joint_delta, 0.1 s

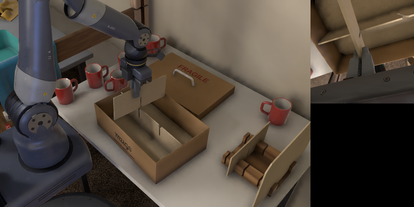R joints 7 22 107 0 54 -3, 392 -42 185, -7 1 -100, -8 -100 0, 3. Torso joints 482. Base. Camera -147 -693 914, 51 53 -68, 72 -70 0

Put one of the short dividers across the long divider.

R500509515500468499497 B500500500
